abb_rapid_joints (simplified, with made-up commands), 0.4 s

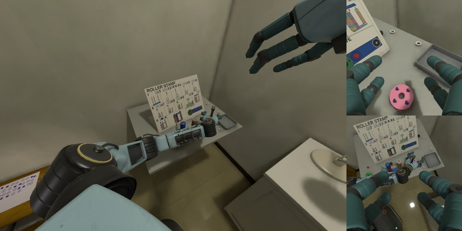R joints 131 19 -80 85 -69 76 -63, 447 75 532, 42 50 -76, 76 -65 0, 42, tips 19 -29 131, 19 29 131, -19 29 131, -19 -28 131. L joints 36 21 -42 79 -19 -57 156, 703 233 103, 87 28 -41, 31 -95 0, 64, tips 19 40 131, 19 -40 131, -19 -40 131, -19 40 131. Torso joints 658. Base. Head 40 41. Camera 118 55 606, 57 49 -66, 65 -76 0
T_ROB_R: MoveAbsJ [130.6,18.9,-80.3,84.9,-69.3,76.1,-63.3], v10, fine, tool0;
T_ROB_R: g_MoveTo 41.9;
T_ROB_R: Set_thumb [18.6,-29.1,131.1];
T_ROB_R: Set_index [18.6,28.9,131.3];
T_ROB_R: Set_middle [-18.6,28.9,131.3];
T_ROB_R: Set_ring [-18.6,-28.5,131.0];
T_ROB_L: MoveAbsJ [36.4,21.3,-41.5,78.5,-18.5,-57.4,155.8], v10, fine, tool0;
T_ROB_L: g_MoveTo 63.6;
T_ROB_L: Set_thumb [18.6,40.0,131.1];
T_ROB_L: Set_index [18.6,-39.8,131.0];
T_ROB_L: Set_middle [-18.6,-39.8,131.1];
T_ROB_L: Set_ring [-18.6,39.8,131.0];
Set_torso [658.5];
Set_base [0.0,0.0,0.0];
Set_head [40.5,41.3];

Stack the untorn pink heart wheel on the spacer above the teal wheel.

T_ROB_R: MoveAbsJ [130.6,18.8,-80.3,84.8,-69.3,76.1,-63.4], v10, fine, tool0;
T_ROB_R: g_MoveTo 41.8;
T_ROB_R: Set_index [18.6,29.0,131.2];
T_ROB_R: Set_middle [-18.6,28.0,130.5];
T_ROB_R: Set_ring [-18.6,-28.8,131.0];
T_ROB_L: MoveAbsJ [32.0,18.0,-36.8,75.1,-24.5,-52.4,155.5], v80, fine, tool0;
T_ROB_L: g_MoveTo 63.3;
T_ROB_L: Set_index [18.6,-39.9,131.0];
T_ROB_L: Set_middle [-18.6,-39.9,131.2];
T_ROB_L: Set_ring [-18.6,39.9,131.1];
Set_base [0.0,-0.1,0.0];
